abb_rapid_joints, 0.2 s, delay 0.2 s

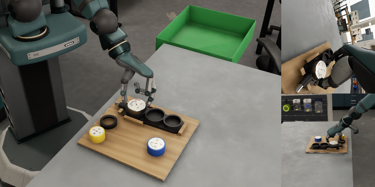R joints -10 19 114 2 -40, 620 87 63, 29 -34 -89, 76 65 0, 35, tips 15 12 125, 15 80 125, 6 44 73. Torso joints 479. Camera 1266 -374 726, -63 46 -63, 59 81 0
MoveAbsJ [-9.9,18.8,114.5,2.2,-39.6], vmax, fine, tool0;
g_MoveTo 35.2;
Set_thumb [15.3,11.7,124.7];
Set_index [14.9,80.1,125.4];
Set_middle [6.3,43.7,72.5];
Set_torso [478.6];

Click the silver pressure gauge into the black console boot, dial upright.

MoveAbsJ [-8.9,19.9,110.3,9.7,-26.0], vmax, fine, tool0;
g_MoveTo 15.8;
Set_thumb [15.3,24.7,124.7];
Set_index [15.3,67.9,125.4];
Set_middle [6.3,43.7,74.4];
